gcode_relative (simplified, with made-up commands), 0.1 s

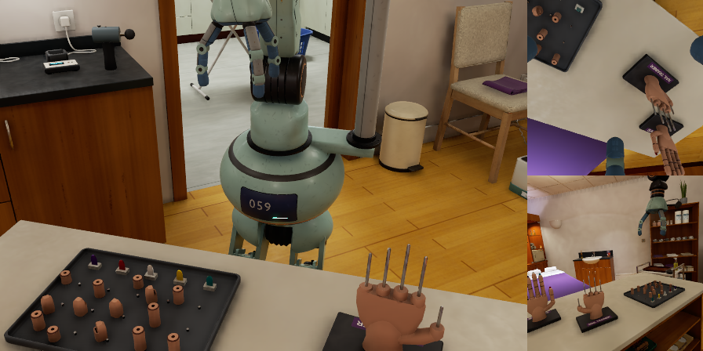R 369 30 400, 6 8 -100, -5 100 8, 124, tips 0 -71 147, 60 35 148, -60 35 148. Base. Camera 1192 267 684, -85 -21 -48, -25 97 1

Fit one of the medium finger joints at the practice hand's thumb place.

G91 G1 X3.9 Y6.2 Z-9.1 A1.4 B-0.9 C0.6 S123.5
M100 (thumb) 0.0 1.6 -0.2
